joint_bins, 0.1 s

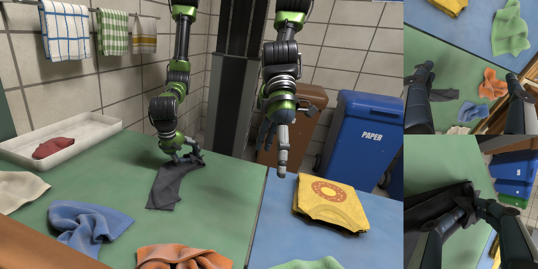R joints -19 13 83 6 -100 -124, 425 -2 834, -60 43 -67, -55 39 74, 16, tips 0 -17 145, 12 16 146, -12 16 146. L joints 2 16 111 -14 -81 -165, 614 270 1012, 13 5 -99, 93 34 14, 126, tips 0 75 145, 12 -74 147, -12 -74 147. Torso joints 656. Base. Camera 1111 264 1273, -86 -29 -43, -36 93 8

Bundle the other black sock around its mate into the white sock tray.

127 127 132 124 129 128 31 128 128 128 128 128 128 128 128 128 128 128 128 128 128 128 255 128 128 128 128 128 128 128 128 128 128 128 128 128
